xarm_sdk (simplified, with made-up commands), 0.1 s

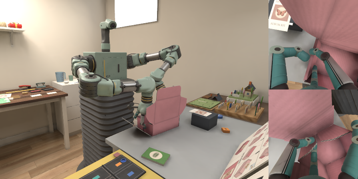R 488 -71 839, -8 3 -100, -30 95 5, 64, tips 0 -4 143, 90 53 133, -8 8 145. L 531 143 883, 55 12 -83, 54 -81 24, 53, tips 0 -5 144, 17 -9 108, -72 -35 148. Base. Camera 1033 -678 1236, -70 67 -22, 69 72 1
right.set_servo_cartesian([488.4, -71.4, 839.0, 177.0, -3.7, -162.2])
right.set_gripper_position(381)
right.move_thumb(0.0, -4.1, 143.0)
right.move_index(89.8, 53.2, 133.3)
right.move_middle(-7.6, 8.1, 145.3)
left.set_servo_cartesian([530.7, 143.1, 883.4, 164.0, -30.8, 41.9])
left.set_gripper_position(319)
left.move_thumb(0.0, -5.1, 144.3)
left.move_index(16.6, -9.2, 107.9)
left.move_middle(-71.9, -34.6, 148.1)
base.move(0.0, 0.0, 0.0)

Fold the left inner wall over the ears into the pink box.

right.set_servo_cartesian([488.9, -72.7, 836.4, 177.0, -3.9, -162.2])
right.set_gripper_position(292)
right.move_thumb(0.0, -0.5, 141.1)
right.move_index(89.5, 52.9, 133.6)
right.move_middle(1.0, -0.7, 139.6)
left.set_servo_cartesian([528.2, 142.5, 875.1, 166.6, -31.9, 37.0])
left.set_gripper_position(299)
left.move_thumb(0.0, -1.5, 146.9)
left.move_index(16.7, -9.3, 108.0)
left.move_middle(-68.8, -39.8, 148.6)
base.move(-0.1, 0.0, 0.0)
